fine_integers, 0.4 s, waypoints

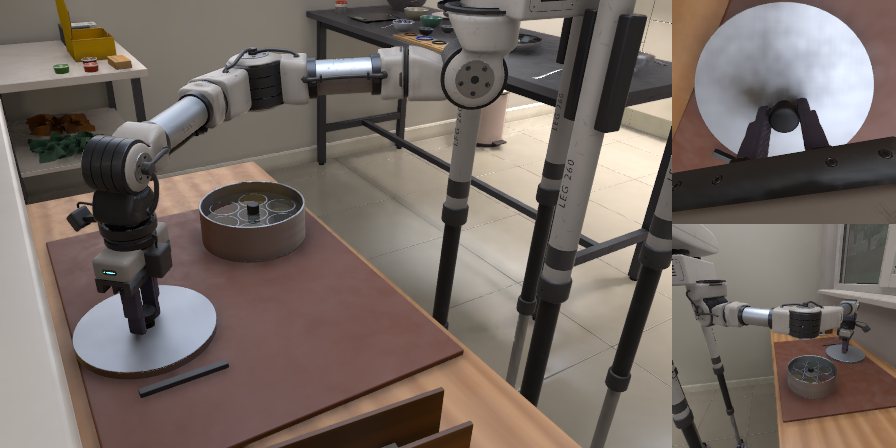R 822 107 36, 0 0 -100, -59 -81 0, 30. Base. Camera 857 804 534, -37 -80 -48, -91 41 1
82170,10706,3603,-29863,9716,-11,3008,0,0,0

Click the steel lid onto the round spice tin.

82149,10660,5048,-29870,9721,-15,8,0,0,0
